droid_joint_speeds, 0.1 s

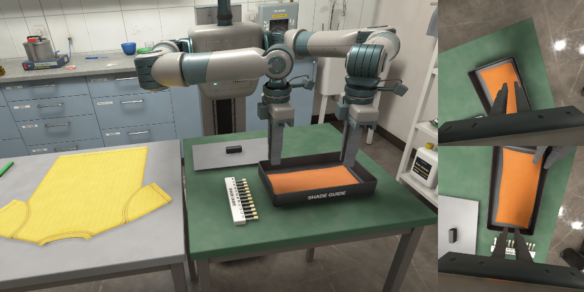R joints 96 10 -87 75 -87 95 -23, 676 5 109, 1 0 -100, 100 -4 1, 18. L joints 98 26 -93 71 -84 93 122, 730 188 105, 0 0 -100, 97 -22 0, 18. Torso joints 576. Base. Camera 1315 -240 524, -87 13 -48, 17 98 -5

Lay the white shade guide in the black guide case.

[-0.01, 0.44, 0.05, 1.01, 0.08, 0.00, 0.57, 0.86, -0.01, -0.27, 0.04, -0.05, 0.00, 0.03, -0.51, 0.86, 0.001, 0.000, 0.000, 0.00]
